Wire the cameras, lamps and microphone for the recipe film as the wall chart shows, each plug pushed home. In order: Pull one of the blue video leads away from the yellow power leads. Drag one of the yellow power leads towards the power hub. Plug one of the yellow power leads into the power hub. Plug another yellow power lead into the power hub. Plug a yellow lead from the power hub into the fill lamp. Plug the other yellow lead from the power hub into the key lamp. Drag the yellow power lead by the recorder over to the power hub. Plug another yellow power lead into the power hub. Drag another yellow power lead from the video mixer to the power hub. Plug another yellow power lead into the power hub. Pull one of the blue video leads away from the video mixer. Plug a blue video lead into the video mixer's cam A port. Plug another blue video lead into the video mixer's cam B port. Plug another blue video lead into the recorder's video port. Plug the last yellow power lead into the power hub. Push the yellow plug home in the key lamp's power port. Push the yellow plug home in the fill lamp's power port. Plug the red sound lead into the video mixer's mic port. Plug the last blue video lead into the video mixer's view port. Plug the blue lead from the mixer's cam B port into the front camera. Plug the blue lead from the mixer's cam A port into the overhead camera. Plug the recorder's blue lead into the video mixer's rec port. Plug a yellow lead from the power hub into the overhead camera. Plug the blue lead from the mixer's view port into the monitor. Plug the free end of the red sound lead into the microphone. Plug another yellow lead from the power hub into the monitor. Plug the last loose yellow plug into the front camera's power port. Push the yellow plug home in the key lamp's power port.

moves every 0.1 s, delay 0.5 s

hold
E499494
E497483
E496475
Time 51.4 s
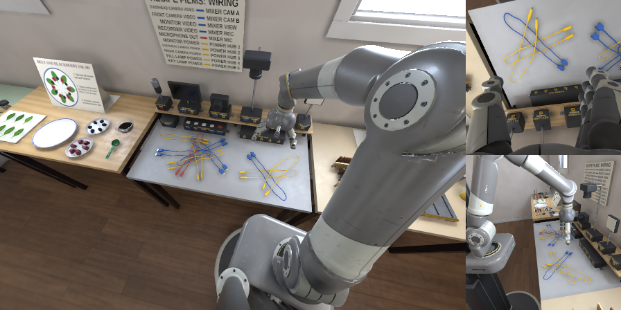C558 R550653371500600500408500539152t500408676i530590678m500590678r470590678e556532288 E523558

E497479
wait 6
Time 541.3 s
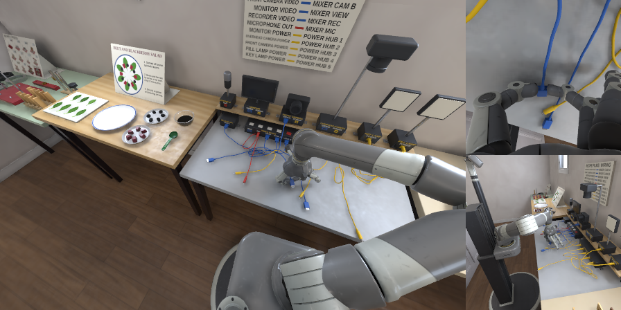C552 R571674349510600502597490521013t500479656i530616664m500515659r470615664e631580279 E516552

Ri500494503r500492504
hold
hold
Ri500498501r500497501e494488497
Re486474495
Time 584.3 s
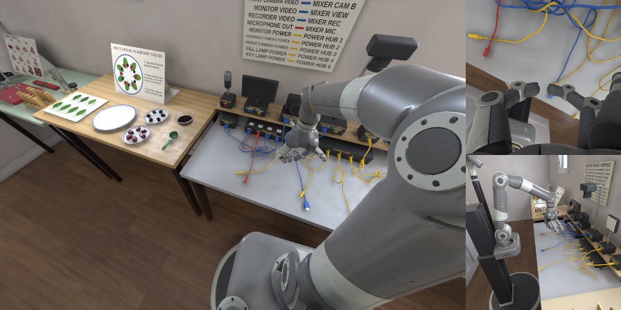C552 R567640351501599489600499502012t500481658i530625657m500517660r470625657e552527272 E516552

R512536488488516505500
R508539493491510504500
R505532496494506503500
R502521499e512508514
R500510499
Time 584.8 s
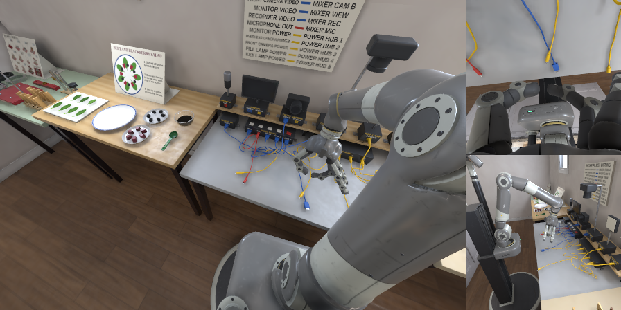C552 R578644337486594468583494445012t500481658i530625657m500517660r470625657e557529278 E516552

hold
hold
hold
R500501500500501500500
R500503500500502500500
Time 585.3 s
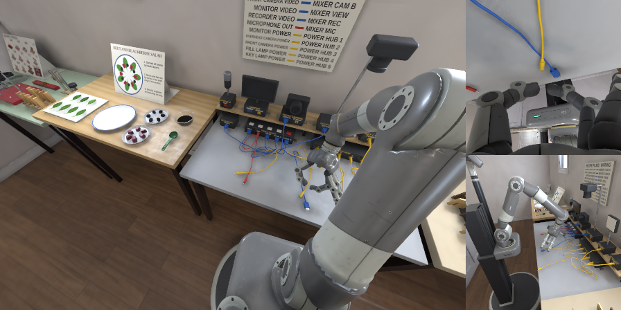C552 R581661334475588459575491434012t500481658i530625657m500517660r470625657e567536294 E516552

R499508499500504500500
R499513498500506500500
R500516498500507500500
R500518499500506500500
R499518499500505500500
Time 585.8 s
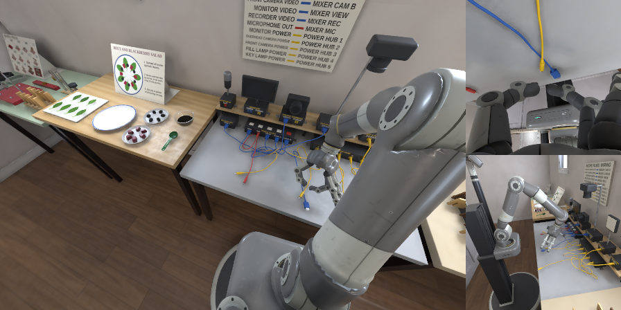C552 R581661334475588460574491433012t500481658i530625657m500517660r470625657e567536294 E516552

R500518499500504500500
R500516500
R500514500
R499509500
R500505500
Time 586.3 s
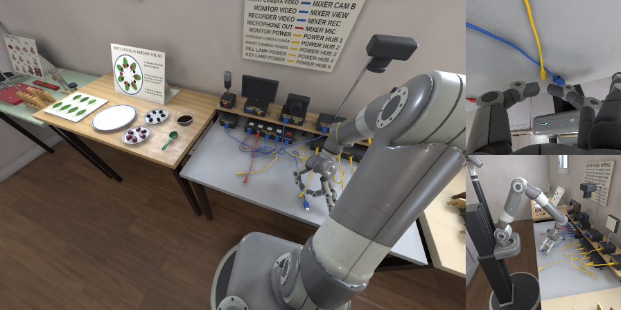C552 R581669334470588462566491426012t500481658i530625657m500517660r470625657e569538297 E516552

hold
hold
hold
Rt500504500m500496500
Rm500495500
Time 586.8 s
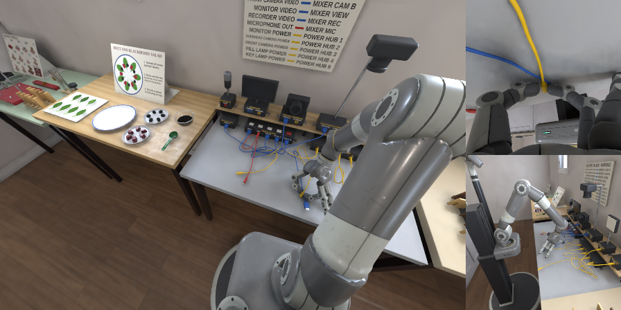C552 R580676333469588463564491424012t500481658i530625657m500517660r470625657e571541302 E516552

Rt500504500
Rt500504500m500495500
Rt500503498i500499501m500493497r500499501
Rt500511493i500494505m500481488r500495504
Rt500518487i500493506m500470478r500493506
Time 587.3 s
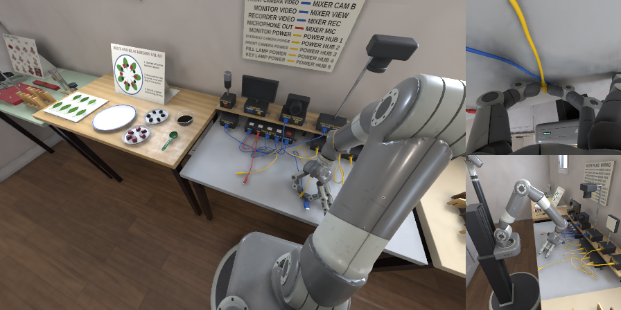C552 R581677334469588463564491424008t500484658i530625657m500515660r470625657e571541302 E516552

Rt500520486i500492506m500468476r500493506
R500500500i500492506r500492506
R500497500t500520486i500492506m500467476r500492506
R499493500t500521485i500492506m500467475r500492506
R499487500i500492505r500492505
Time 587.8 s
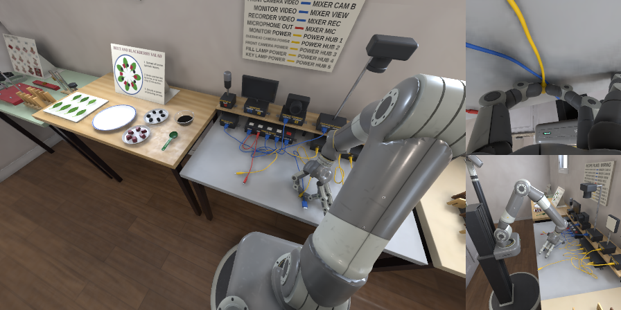C552 R581677333469588463564491424005t500486658i530622659m500513660r470622659e571541302 E516552

R500482500t500519487i500492505m500470478r500492505
R501484500t500516490i500492505m500475483r500492505
R500490500t500512492i500492505m500479487r500492505
R500495500t500510494i500492505m500482490r500492504
Ri500491504r500497502
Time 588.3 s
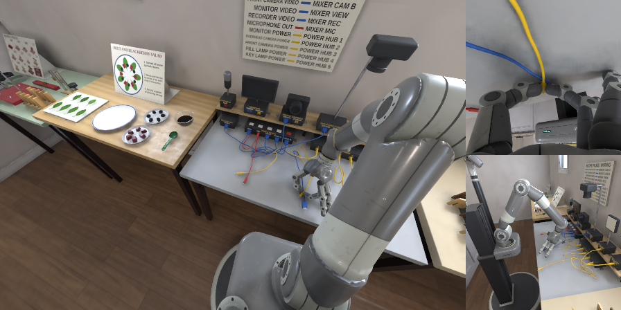C552 R580674333469588463564491424004t500486658i530612667m500513661r470611668e571541301 E516552

Ri500493503
Ri500495502m500483489r500499500
R500499500i500498501r500502499
R500492500
R500483500r500500499
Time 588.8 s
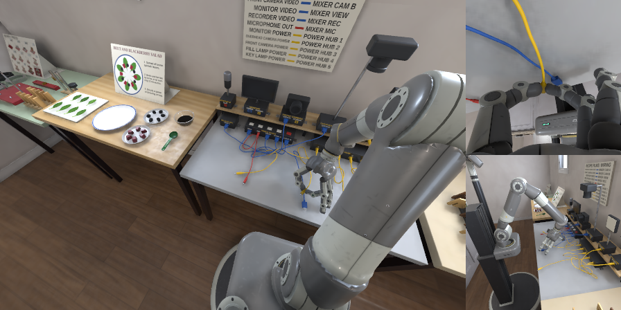C552 R580668333469588463564491424004t500486658i530601674m500513661r470599675e569538297 E516552

R500468500r500501499
R500455500500499500500
R501449500501498499500t500512493m500481488r500497501
R502452502501496498500t500514491m500478485r500497501
R503465504503492497500t500516489m500475482
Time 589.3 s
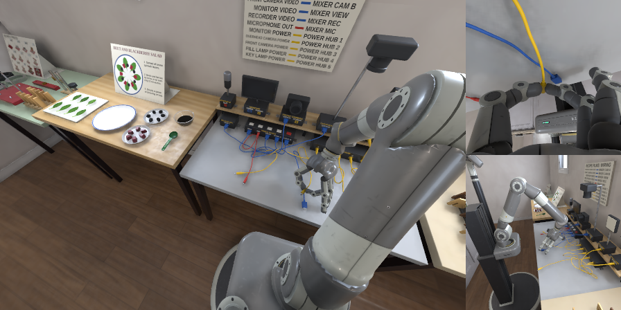C552 R580666333469588463564491424004t500486658i530595676m500513661r470601674e568537296 E516552

R504479507506488495500t500518488m500472479r500497501
R506491509508482494500t500520486m500469476
R508497512510477494500t500518488m500472479r500497501
R512499515511473494500t500519486m500469476
R514499517513468495500t500521484m500467473
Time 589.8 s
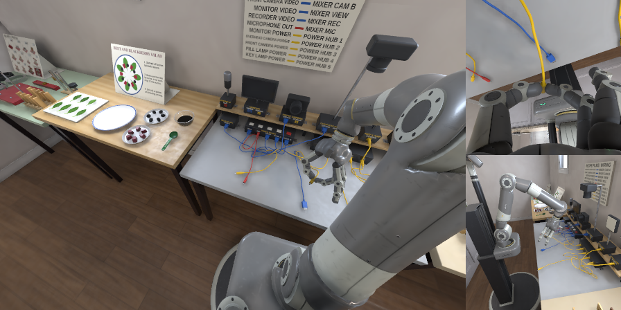C552 R581642334474590465568491427004t500486658i530594676m500513661r470597675e562531283 E516552

R516500520514464498500
R518500521513461501500
R520499522511460502500
R520499523509460503500
R520500524506459503500
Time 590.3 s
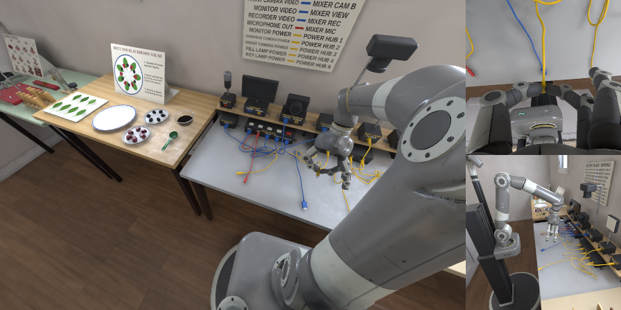C552 R588638342498598479594494466004t500486658i530594676m500513661r470594676e556528274 E516552

R521500524503459502500
R520500524501459500500
R520500524501459499500
R521500524501458499500
R520500524501458498500
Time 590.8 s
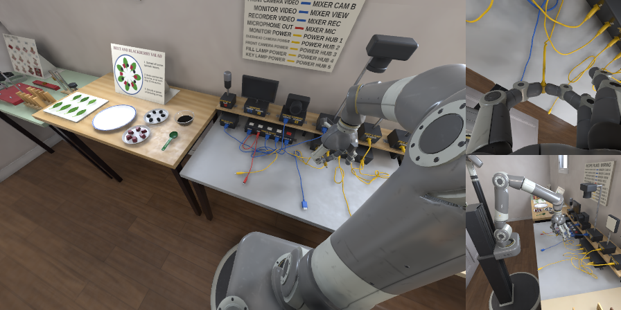C552 R598638355502600498591499541004t500486658i530594676m500513661r470594676e558528275 E516552

R520500524503459495500e515507508
R519500524506458493500
R520500522509458492500
R519500522512459492500
R518500519514463494500
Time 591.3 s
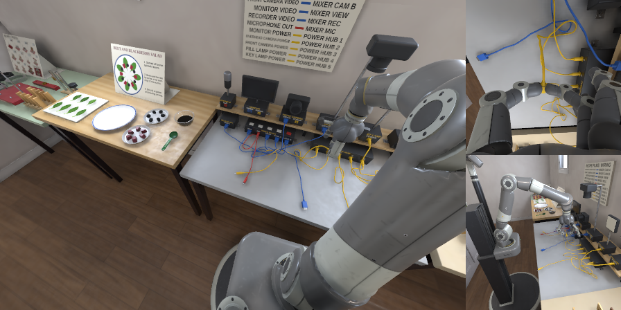C552 R609638367503600501540498592004t500486658i530594676m500513661r470594676e565532284 E516552

R517500517515467496500
R517501515516470498500
R515501514517472500500
R514501512517476502500
R512503509516480504500
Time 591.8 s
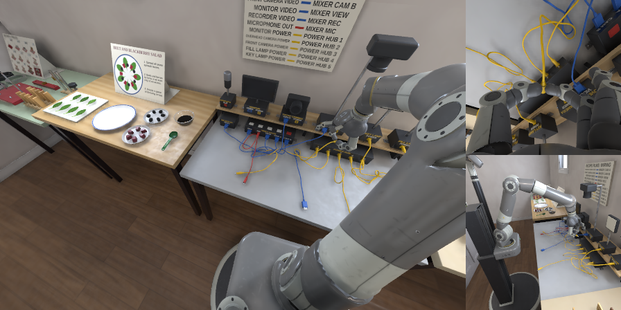C552 R619638381508598521461484591004t500486658i530594676m500513661r470594676e572534285 E516552

R509509507515485504500
R506519505512490504500
R503522503509494503500
R501519501505498502500
R500512500502500501500t500519486m500469476
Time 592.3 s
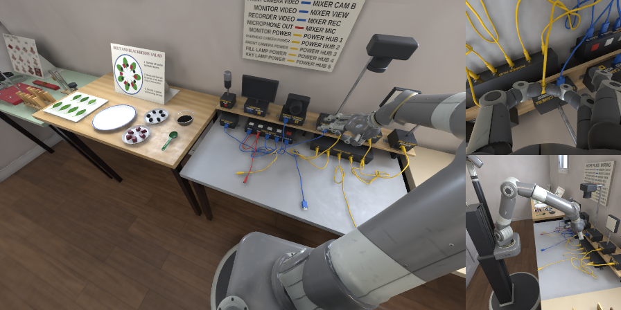C552 R627638389491587548422464550004t500486658i530594676m500513661r470594676e586537279 E516552

R500505500501500501500t500517489i500498501m500473481r500498501
Rt500513491i500494502m500478485r500494503
Rt500510493i500495502m500482489r500495502
Ri500499500r500499501
Ri500502499r500502499
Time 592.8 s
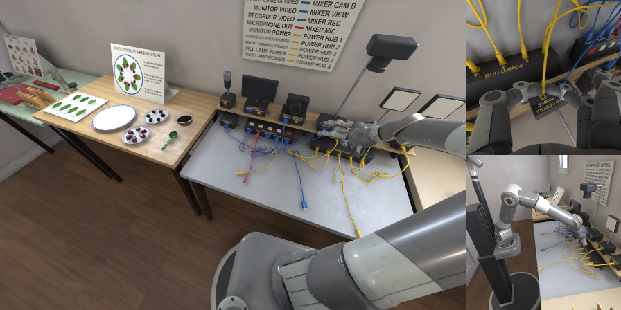C552 R629647392479578559418453532004t500486658i530594676m500513661r470594676e602545275 E516552

hold
R500499502i500503499r500503499
R501498505499500500500
R503498508498499500500
R503497510497499500500
